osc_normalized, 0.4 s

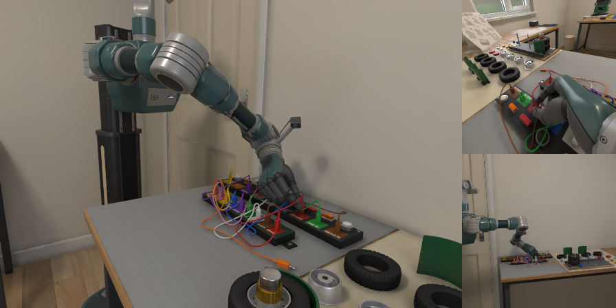R 627 -89 43, 69 -6 -72, -2 -100 7, 0, tips 16 37 124, 16 56 126, 6 45 65, -10 42 59, -21 41 53. Base. Camera 810 -708 293, -50 84 -21, 86 52 3

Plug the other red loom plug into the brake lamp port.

[0.000, 0.000, 0.000, 0.000, 0.000, 0.000, 0.88, -0.005, -0.083, 0.022, -0.016, 0.087, 0.025, 0.001, -0.009, 0.035, 0.001, -0.007, 0.023, 0.003, -0.007, 0.021, 0.000, 0.000, 0.000]
